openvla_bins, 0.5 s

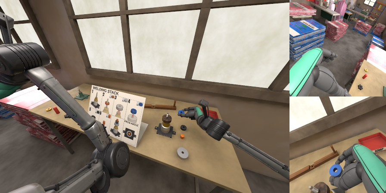R 222 93 573, -59 14 79, 70 -39 59, 19, tips 15 21 124, 16 66 125, 7 43 66, -9 40 58, -21 40 53. L -420 -34 322, -42 14 90, 85 -30 44, 96, tips 15 12 123, 21 -106 124, 4 -106 125, -13 -107 122, -28 -104 102. Base. Camera 567, -1 -84 -54

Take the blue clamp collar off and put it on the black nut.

182 179 159 128 137 135 12 128 128 128 128 128 128 128 129 125 128 130 127 127 129 127 128 128 128 128 128 128 255 128 128 128 128 128 128 128 128 128 128 128 128 128 128 128 128 128 128
